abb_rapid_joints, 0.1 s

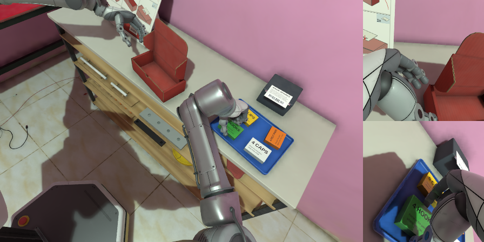R joints 44 47 -50 102 23 -88 53, 701 -300 783, -3 -31 -95, 100 -9 -1, 35, tips 13 14 134, 16 82 136, 7 47 80, -11 43 72. L joints 52 63 -55 99 91 -34 53, 711 196 860, -14 -75 -64, -99 7 13, 53, tips 13 -16 134, 25 -86 135, 7 -86 135, -12 -86 131. Torso joints 617. Base. Camera 280 -366 1372, 45 30 -84, 66 -75 9
T_ROB_R: MoveAbsJ [44.2,46.5,-50.3,102.1,23.3,-87.6,53.1], vmax, fine, tool0;
T_ROB_R: g_MoveTo 34.8;
T_ROB_R: Set_thumb [12.5,13.8,134.1];
T_ROB_R: Set_index [16.1,82.4,135.7];
T_ROB_R: Set_middle [6.6,47.1,80.2];
T_ROB_R: Set_ring [-10.6,43.5,71.7];
T_ROB_L: MoveAbsJ [52.1,62.6,-55.0,98.7,90.9,-34.4,52.9], vmax, fine, tool0;
T_ROB_L: g_MoveTo 53.2;
T_ROB_L: Set_thumb [12.9,-16.3,134.4];
T_ROB_L: Set_index [24.9,-85.7,135.4];
T_ROB_L: Set_middle [6.6,-85.6,134.8];
T_ROB_L: Set_ring [-11.6,-86.3,131.0];
Set_torso [616.9];
Set_base [0.0,0.0,0.0];

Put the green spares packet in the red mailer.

T_ROB_R: MoveAbsJ [45.4,47.5,-49.1,104.2,24.9,-89.5,52.1], vmax, fine, tool0;
T_ROB_R: g_MoveTo 19.5;
T_ROB_R: Set_thumb [12.5,21.2,133.6];
T_ROB_R: Set_index [17.1,74.5,134.2];
T_ROB_R: Set_middle [6.6,47.1,77.2];
T_ROB_R: Set_ring [-10.6,43.5,69.2];
T_ROB_L: g_MoveTo 53.4;
T_ROB_L: Set_thumb [13.3,-16.0,134.5];
T_ROB_L: Set_index [24.9,-85.8,135.9];
T_ROB_L: Set_middle [6.7,-85.9,134.6];
T_ROB_L: Set_ring [-11.7,-86.5,131.1];
